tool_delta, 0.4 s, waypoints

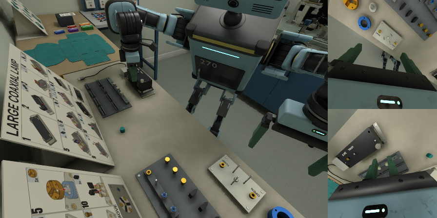R -108 385 584, 0 100 1, 25 1 -97, 27. L 274 300 177, 0 100 0, -85 0 52, 110. Base. Camera 1349, 4 70 71, 100 -6 0

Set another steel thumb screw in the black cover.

R468502505500499402500 L500500501499500500500 B500500500
